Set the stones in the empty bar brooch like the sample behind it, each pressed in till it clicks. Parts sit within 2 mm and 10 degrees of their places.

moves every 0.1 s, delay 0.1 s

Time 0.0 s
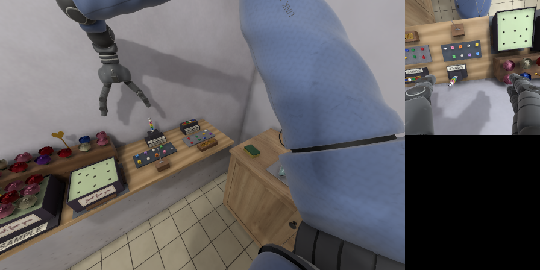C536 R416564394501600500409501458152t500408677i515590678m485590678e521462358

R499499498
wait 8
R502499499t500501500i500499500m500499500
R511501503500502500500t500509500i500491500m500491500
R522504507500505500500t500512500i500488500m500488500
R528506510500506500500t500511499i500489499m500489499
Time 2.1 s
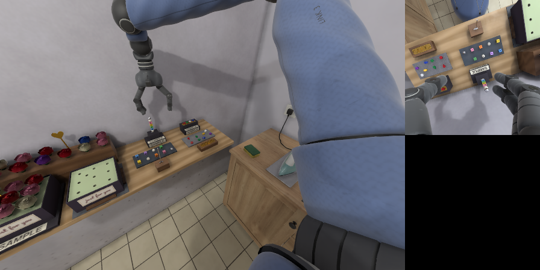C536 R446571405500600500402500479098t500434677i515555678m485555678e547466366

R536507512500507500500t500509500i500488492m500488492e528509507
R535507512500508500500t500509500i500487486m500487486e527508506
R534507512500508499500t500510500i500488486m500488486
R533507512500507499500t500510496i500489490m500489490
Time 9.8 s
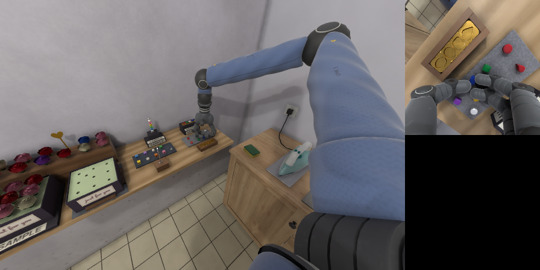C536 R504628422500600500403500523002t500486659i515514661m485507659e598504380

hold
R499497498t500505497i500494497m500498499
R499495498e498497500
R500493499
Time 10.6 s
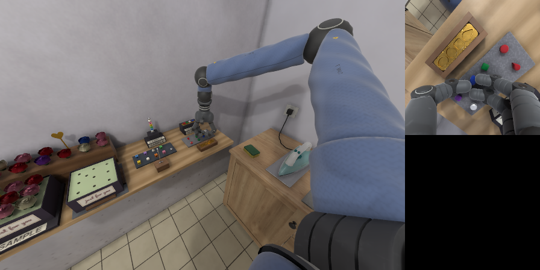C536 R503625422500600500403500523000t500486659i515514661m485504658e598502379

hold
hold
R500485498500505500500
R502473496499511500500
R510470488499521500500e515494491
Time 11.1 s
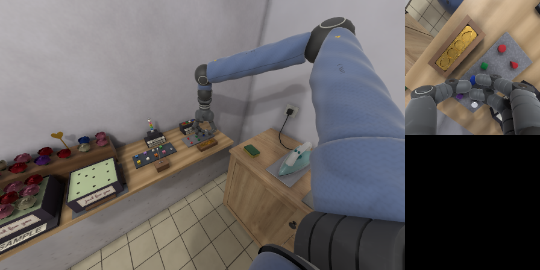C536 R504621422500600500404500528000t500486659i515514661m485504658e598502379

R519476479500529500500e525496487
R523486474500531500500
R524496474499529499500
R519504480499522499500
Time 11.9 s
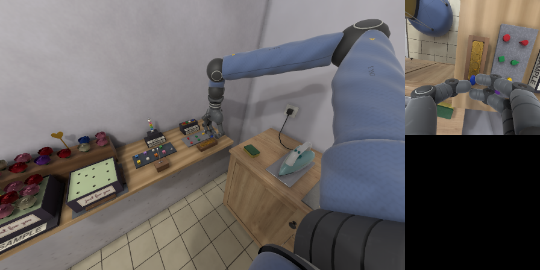C536 R517616409500600500437500577000t500486659i515514661m485504658e615503372

hold
R499504500
R499510501e498504503
R499512500
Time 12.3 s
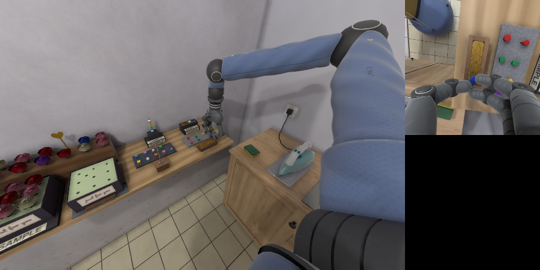C536 R517617409500600499436500577000t500486659i515514661m485504658e615504372

R499509499
R499507499501500500500
R500505499
R500503498
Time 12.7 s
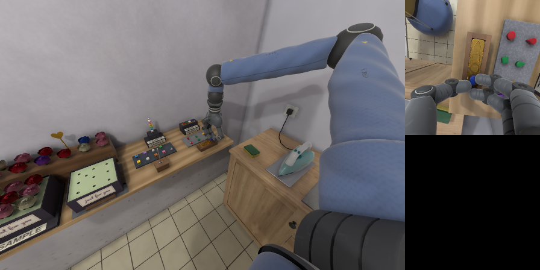C536 R516622410500600500436500577000t500486659i515514661m485504658e614505373

R500502498
R499502499
R499502499
hold
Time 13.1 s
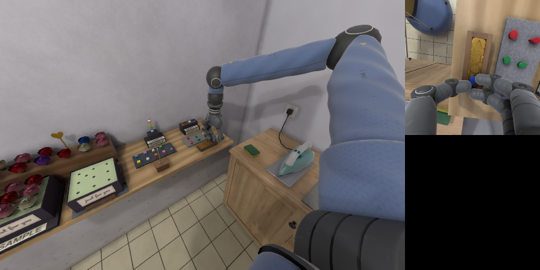C536 R516623410500600500436500577000t500486659i515514661m485504658e614506374

hold
Rt500502499i500496498
R500499499t500499500i500499500
R500498499t500498500i500502500m500502500
R500497498t500497500i500503500m500503500
R500495498t500495500i500506500m500509501
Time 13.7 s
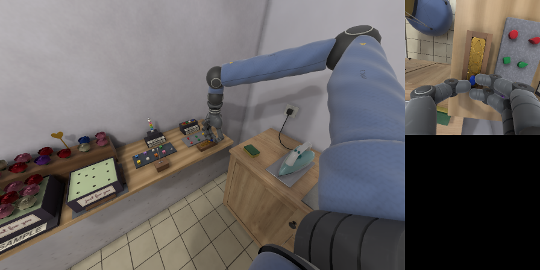C536 R516623410500600500436500577001t500485659i515514660m485505658e614506374

R499493499i500504500m500511501
R495493501i500502500m500510502
R490494503
R489497505
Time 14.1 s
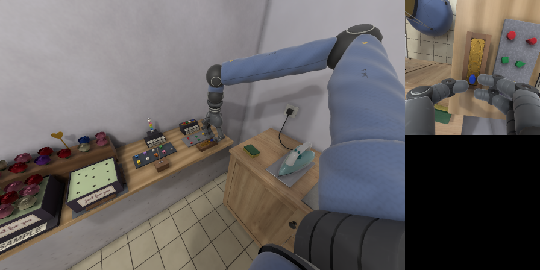C536 R516622410500600500436500577014t500481659i515519660m485515659e614506374

R489500504
R493503502
R498504500e498502502
R500505499e500502501
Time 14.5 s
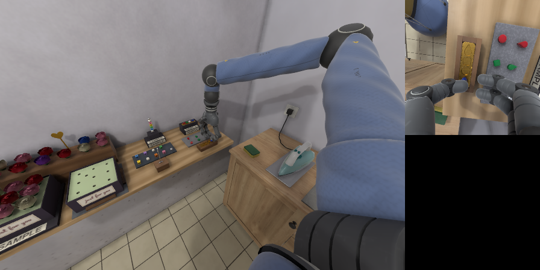C536 R512622412500600500436500577015t500480659i515519660m485518660e610505376

R500508499
R500510499
R500511500t500498504
hold
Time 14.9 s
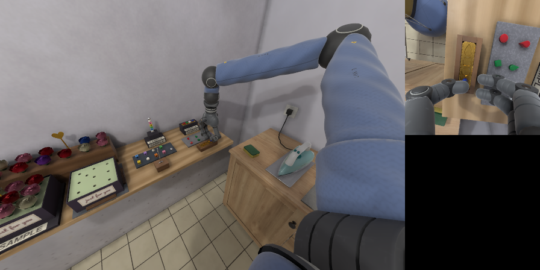C536 R512623413500600500436500577013t500482655i515519660m485518660e609506377

Rt500497507
hold
Rt500496508
Rt500496508
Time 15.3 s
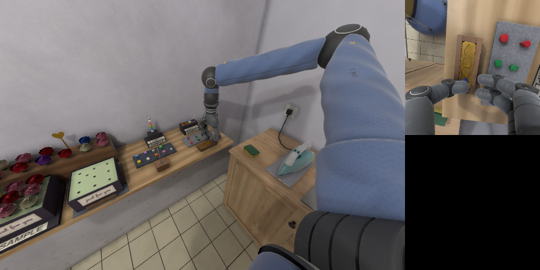C536 R512624413501600499436501577014t500481655i515519660m485518660e608506377

R500508500t500496509
R500498500
R499488501501496501500t500496509
R498482506501482501500e500491496
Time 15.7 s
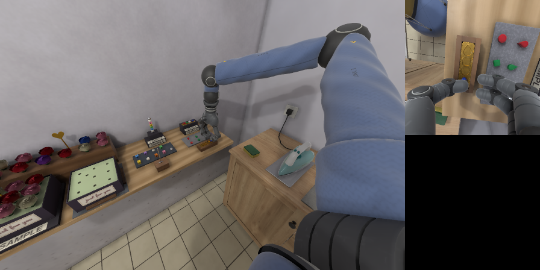C536 R512622413500600499436501577016t500480661i515519660m485518660e609505377

R496479512501469501500t500499501e495485496
R494484518501463500500t500502495
R493491523501462500500t500503494
R492498525501462500500e482495506
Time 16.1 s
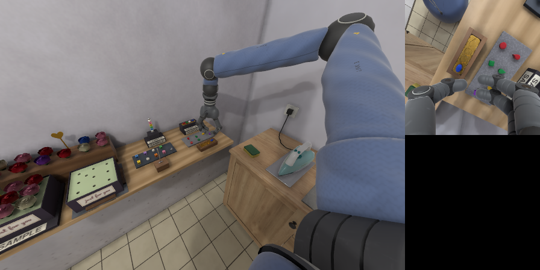C536 R510615419500600500409500541017t500479662i515519660m485518660e606500375

R492500526501461500500e480494506
R492499526501461500500e479494505
R493500525501462500500e478496506
R492500525501462500500e482503508
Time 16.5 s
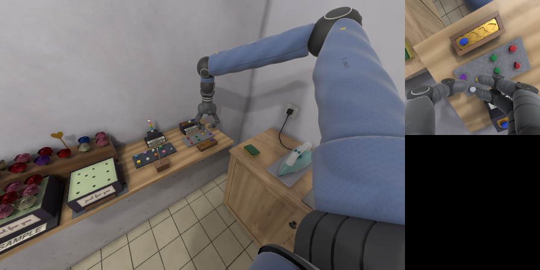C536 R506616432500600499402500478015t500480659i515519660m485518660e595496377

R493502523501462500500e487511510
R495508517501466500500
R497512511501473500500
R498507504501484500500
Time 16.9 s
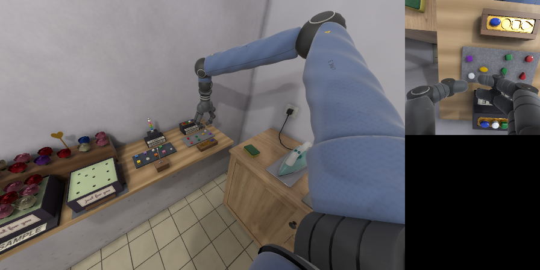C536 R504620440500600499425500434015t500480659i515519660m485518660e590499380

hold
hold
hold
R499505499500501500500
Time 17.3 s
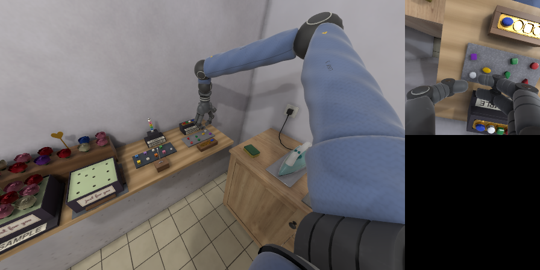C536 R504620441500600500428500430015t500480659i515519660m485518660e589499381

R499511498500502500500e502516506
R500513498e505521507
R501511499501501500500e505519506
R500508499
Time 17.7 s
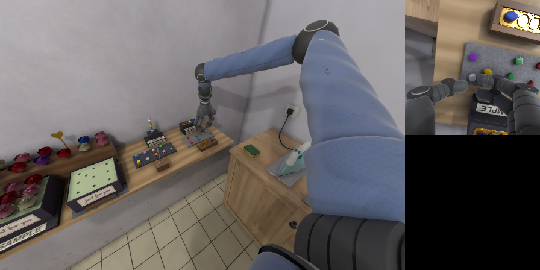C536 R504625441500600500427500432015t500480659i515519660m485518660e591503382

R499506498500501500500
hold
hold
hold
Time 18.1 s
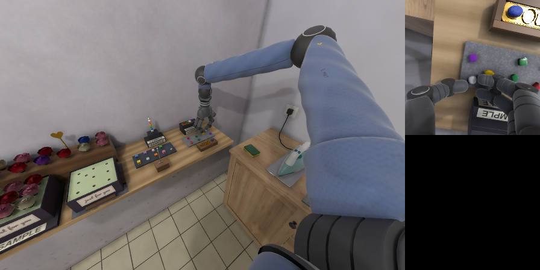C536 R504627441500600500426500432015t500480659i515519660m485518660e591506383

Rt500504500i500495500m500496500
Rt500505500m500495500
Ri500495500m500496500
Rt500501499i500499499m500499499
Rt500502498i500497498m500499499
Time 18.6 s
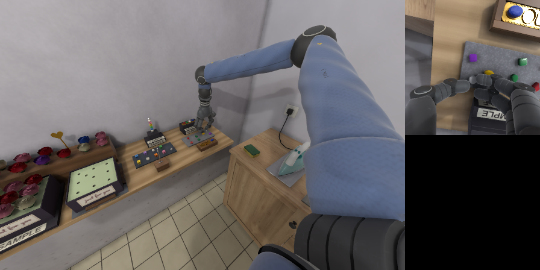C536 R504627441500600500426500432008t500484659i515515661m485513660e591506383

Rt500504497i500496497m500498498
hold
R500497499t500504498i500495498m500497500
R500495499m500498500
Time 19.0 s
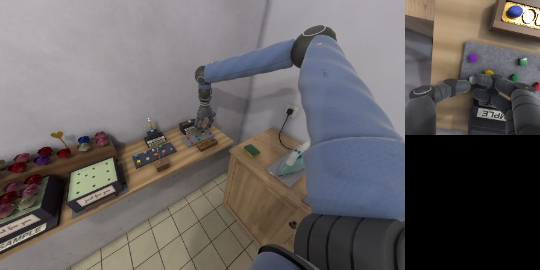C536 R504627441500600500426500432007t500484658i515516660m485512658e591506383

R499492498i500494497
R499490498t500504498
R499492499
hold
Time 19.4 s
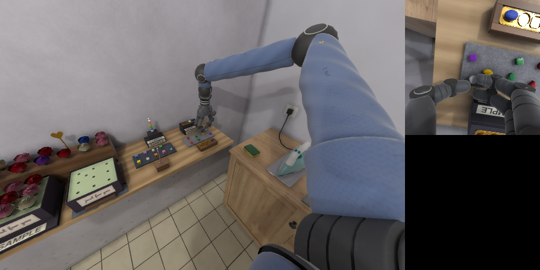C536 R504624441500600500426500432006t500485658i515516661m485510658e591505383

hold
hold
R500486498500496500500
R500474495501491500500
R501470485501482500500
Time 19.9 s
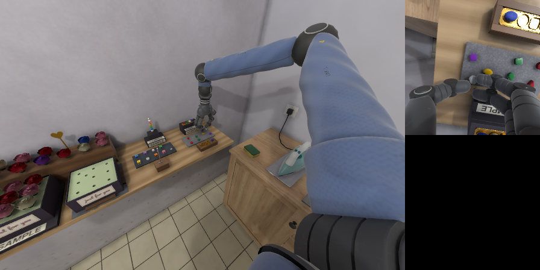C536 R504623441500600500428500431006t500485658i515516661m485510658e591504382

R502475473500473500500e510483489
R503485462500468500500e513485489
R504494456500466499500e517490489
R505499454500466499500e517494490
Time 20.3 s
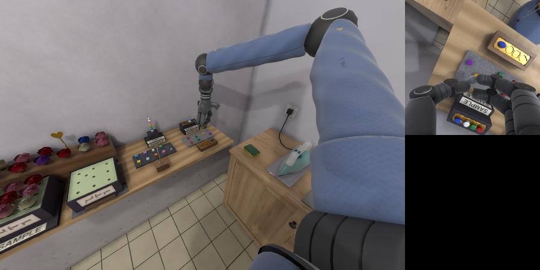C536 R505613431500600501457500410006t500485658i515516661m485510658e597496377

R504499455499467500500e516495491
R503499460499470500500e514496492
R503500466499475500500
R502504474499483500500
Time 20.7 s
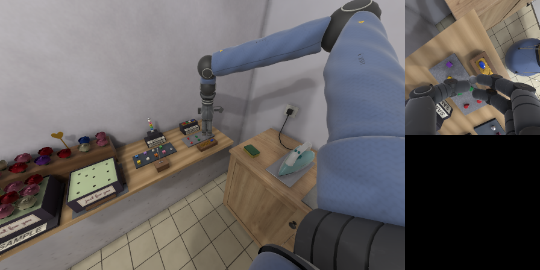C536 R507613413500600501504501400006t500485658i515516661m485510658e604493372

R501506482499490500500i500493497m500499500
R501505490500495500500
hold
hold
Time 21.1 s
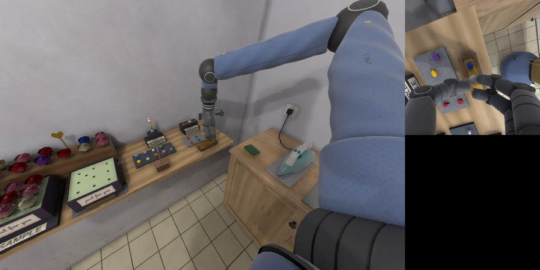C536 R508615405500600501523501403006t500485658i515516661m485510658e606493372

Rt500504499
R499499499t500503499
R499504499i500494497m500501501
R499509499
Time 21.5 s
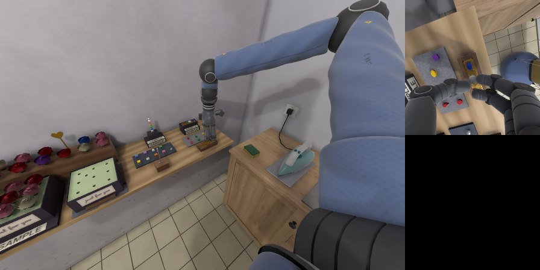C536 R508616405500600501523501403005t500484659i515515661m485509658e607494372

R500511499t500502499i500495497
R500510499m500502500
R499507499t500501499i500496498
R499505499e500511505
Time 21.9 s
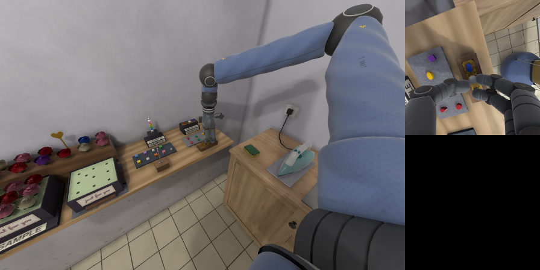C536 R508620405500600500523500403006t500484659i515515661m485511659e606496373

R500504499500500499500t500502498e503514506
R500503499t500504498i500495498m500499500e504516506
R500502498t500505498m500498500e503509503
R499501498t500505497i500494497m500498499
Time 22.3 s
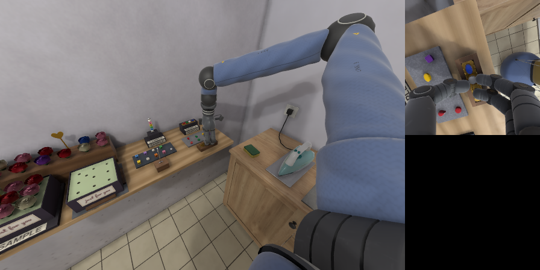C536 R508623405500600500523500403007t500484659i515515661m485512659e607501375

R499500498
Rt500504498i500494497
Ri500495497
Rm500501500
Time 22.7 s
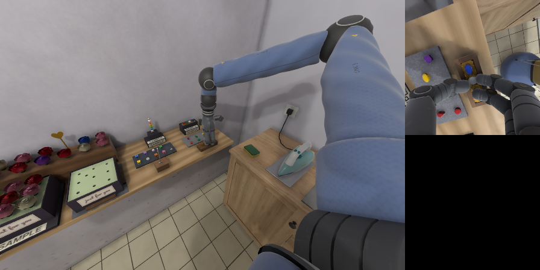C536 R508623405500600500523500403006t500484659i515515661m485510658e606501375

Rt500503498i500496498
R500499499t500501499i500499499m500500501
R500498499t500499500i500501500m500501500
Rt500497500i500502500m500502500
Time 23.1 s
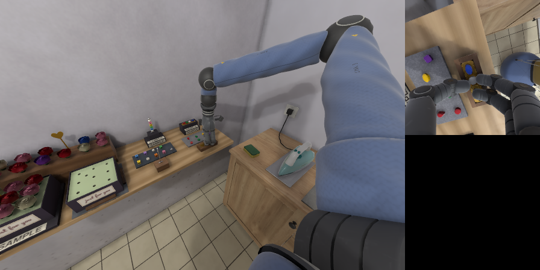C536 R508623405500600500523500403006t500484659i515515660m485511658e606501375

R499497499t500496500i500504500m500503499
R499495498i500503500m500506501
R500494498
R502494494m500504502
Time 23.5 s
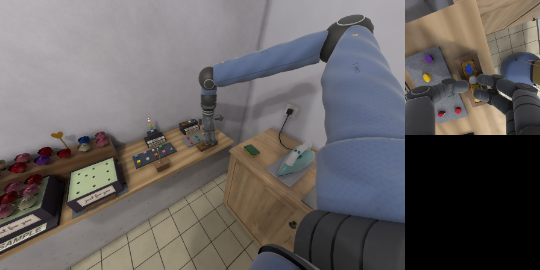C536 R508623405500600500523500403013t500480659i515518660m485514658e606501375

R505495490
R507497489
R506500489i500499500m500501500
R503503493
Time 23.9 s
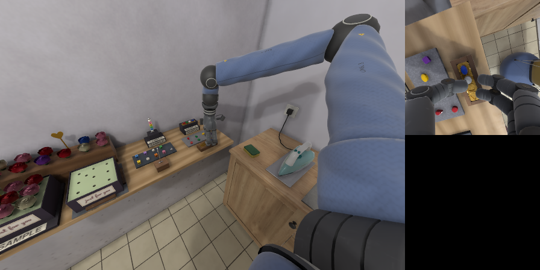C536 R510621402500600500523500403015t500480659i515519660m485517660e610501374

R501505497
R500506499
R500508498
R500510498
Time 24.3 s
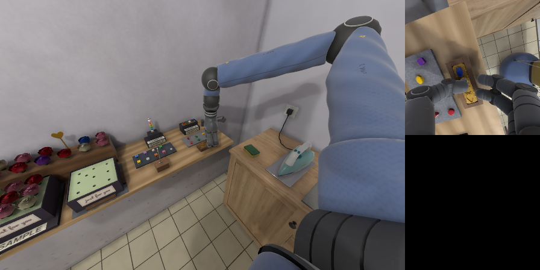C536 R511623401500600501523501403014t500481657i515518660m485518660e610502374

R500511498499500500500t500498504
Rt500497505
R501509497t500496507
Rt500495508
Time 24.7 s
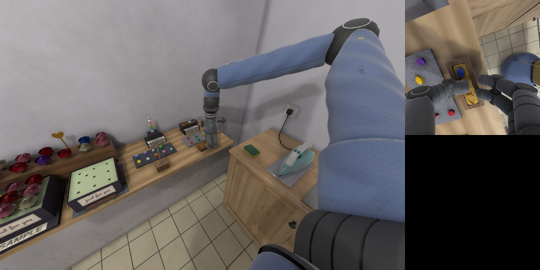C536 R511624402500600502523502403012t500483654i515518660m485518660e611503375

hold
R501507497t500494509
R500497497498502499500t500493510
R498486499498505499500t500492510e498493498
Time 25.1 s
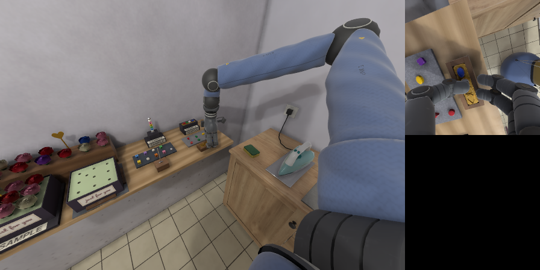C536 R511623402500600501522502403012t500483656i515518660m485518660e611503375

R491480507499517500500e492491500
R482480515499529500500t500498501e484493505
R475487520499535500500t500503496e476498511
R473496522500535500500t500504495e473503513
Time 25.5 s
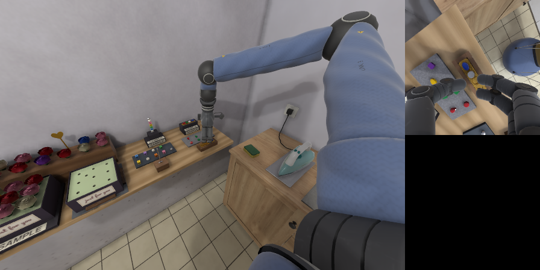C536 R506616406500600500492500400019t500476664i515518660m485518660e607499374

R474501522500534500500t500503496e473506514
R477503521501532500500e476508513
R484507514501527500500e483511511
R490511507501521500500e490512508
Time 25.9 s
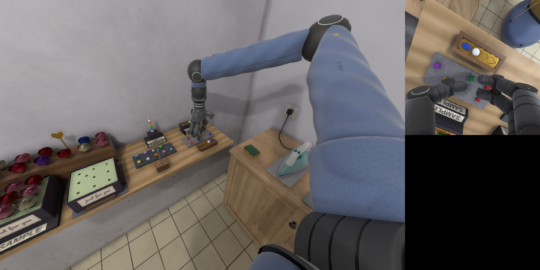C536 R495619415501600500442500418015t500480659i515518660m485518660e594501380

R495507503501512501500
R498501500
R500499498500500500500
hold
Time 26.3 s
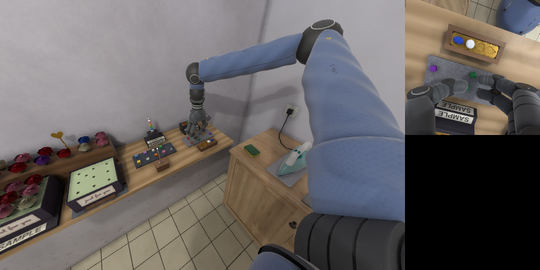C536 R494620417500600500434500425015t500480659i515518660m485518660e593503381

R499500499
R499505499
R499510498500499500500
R499512498
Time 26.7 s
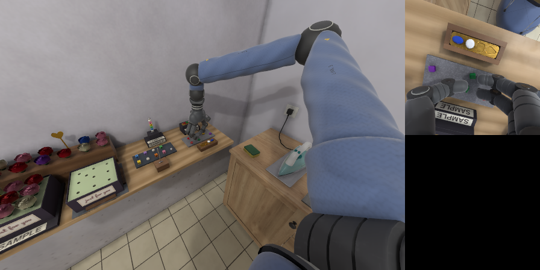C536 R494622417500600500434500425015t500480659i515518660m485518660e592503382

R499510499
R500508499
R500506499
R500503498
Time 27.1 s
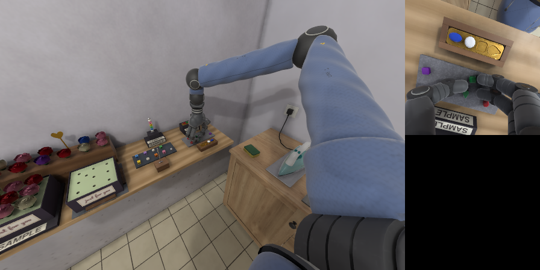C536 R494627417500600500435500424015t500480659i515518660m485518660e592506383

hold
hold
R499498499
Rt500504500i500495500m500496500
Rt500505500m500495500
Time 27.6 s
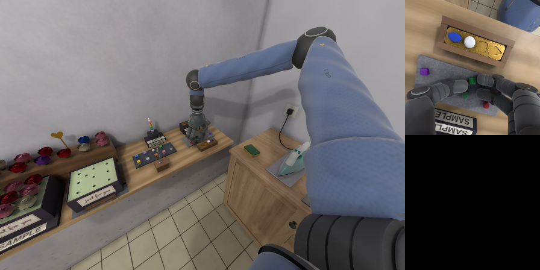C536 R494628417500600500434500424015t500480659i515518660m485518660e592507383

Ri500495500m500495500
Rt500504500i500494500m500495500
Rt500499499i500499499m500495500
Rt500499499m500495500
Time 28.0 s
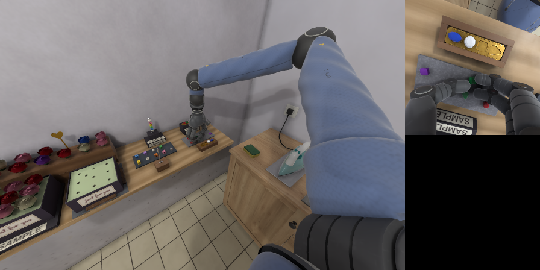C536 R494628417500600500435500424006t500484660i515513661m485512660e592507383

Rt500501499i500498499m500500499
Rt500504498i500497499m500500499
Rt500506498i500495499m500499499
Rt500506497i500494497m500498499
